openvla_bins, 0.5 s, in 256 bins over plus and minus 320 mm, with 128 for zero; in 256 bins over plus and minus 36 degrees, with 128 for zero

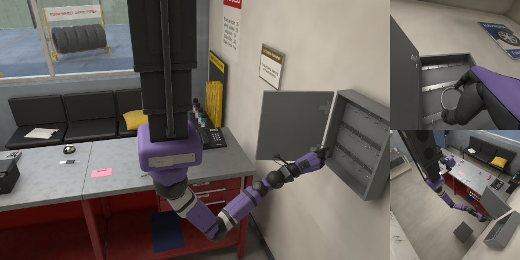R 543 91 1202, 80 -30 52, 39 -40 -83, 31, tips 16 10 123, 15 79 123, 7 32 70, -8 28 64, -17 31 56. Base. Camera 1123, -1 -88 -48

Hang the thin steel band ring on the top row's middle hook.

145 96 101 151 157 111 44 129 128 128 128 128 128 128 128 128 128 128 128 128 128 128 128 128 128
